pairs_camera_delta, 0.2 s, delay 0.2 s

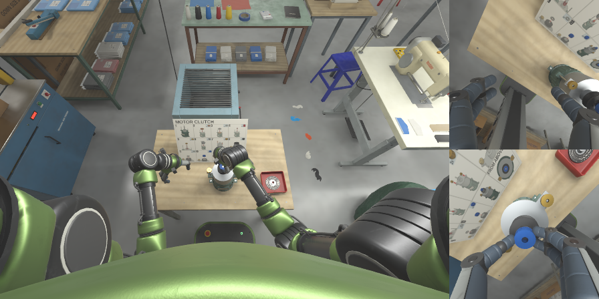R -10 82 897, 0 45 89, 69 64 -33, 26, tips 0 -22 145, 12 22 146, -12 20 146. L -219 111 840, 0 45 89, 86 -45 23, 89, tips 0 54 145, 12 -53 146, -12 -53 146. Base. Head 0 63. Camera 1824, 0 -45 -89

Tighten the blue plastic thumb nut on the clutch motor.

R: position x=+0 y=-1 z=-2 rotation rx=-0.1 ry=-19.5 rz=-38.8 grip=+8 thumb thumb_x=+0 thumb_y=-5 thumb_z=+0 index index_x=+0 index_y=+4 index_z=+0 middle middle_x=+0 middle_y=+4 middle_z=+0 | L: position x=+0 y=+0 z=+0 grip=+1 thumb thumb_x=+0 thumb_y=+0 thumb_z=+0 index index_x=+0 index_y=+0 index_z=+0 middle middle_x=+0 middle_y=+0 middle_z=+0 | base forward=+0 left=+0 turn_left=+0.0
